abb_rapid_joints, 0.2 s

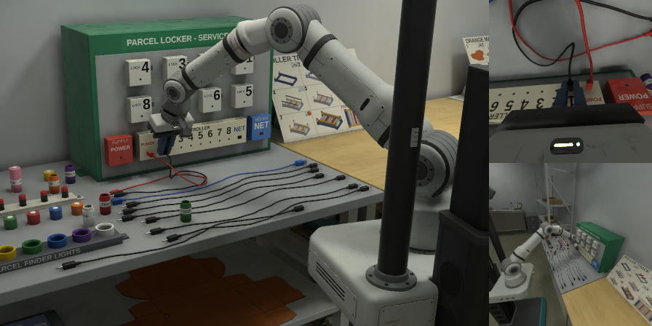R joints -35 49 75 -18 31 34, 699 404 81, 46 12 -88, -26 97 0, 11. Torso joints 448. Base. Camera -940 721 618, 90 -30 -33, -31 -95 2
MoveAbsJ [-35.0,49.1,74.6,-18.5,30.8,34.0], vmax, fine, tool0;
g_MoveTo 10.8;
Set_torso [448.4];
Set_base [0.0,0.0,0.0];

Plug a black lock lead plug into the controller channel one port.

MoveAbsJ [-35.0,48.9,75.0,-18.5,30.7,34.0], vmax, fine, tool0;
g_MoveTo 23.8;
Set_base [-0.2,0.0,0.0];
